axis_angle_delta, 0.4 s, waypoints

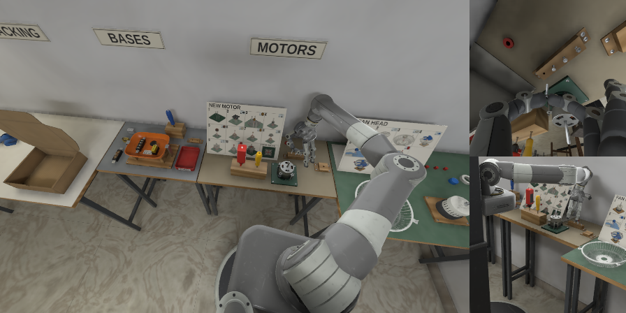R 663 12 95, -21 17 -96, -61 -79 0, 1, tips 0 -15 159, 30 109 169, 0 10 161, -30 109 169. Base. Camera 9 175 910, 54 14 -83, 26 -97 0

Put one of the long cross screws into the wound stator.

position: -6.4 -0.6 2.5; rotation: 0.44 0.84 0.32 0.2; gripper: 0.0; thumb: 0.0 0.7 -0.4; index: 0.0 -1.1 0.6; middle: 0.0 -1.1 -0.6; ring: 0.0 -1.1 0.7
